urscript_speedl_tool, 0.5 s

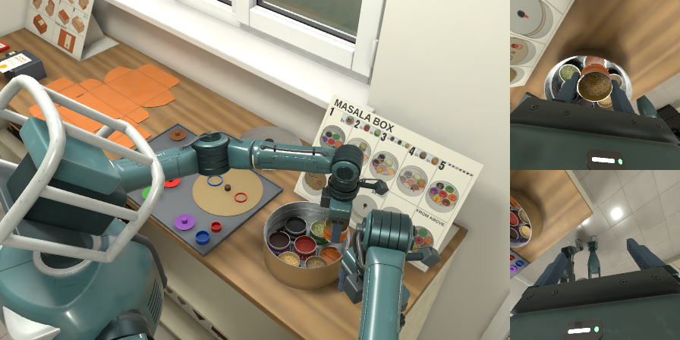R 183 745 439, 0 100 0, 43 0 -90, 110. L 194 908 761, 0 100 0, -21 0 -98, 55. Base. Camera 1035, 0 69 73, 100 0 0

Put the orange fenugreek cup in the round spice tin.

speedl(in_tool([0.000, 0.000, 0.000, 0.00, 0.00, 0.00]), a=5) # right
rq_move(0) # right
speedl(in_tool([-0.001, 0.001, 0.144, 0.00, 0.00, 0.00]), a=5) # left
rq_move(141) # left
set_base([0.000, 0.000, 0.000])
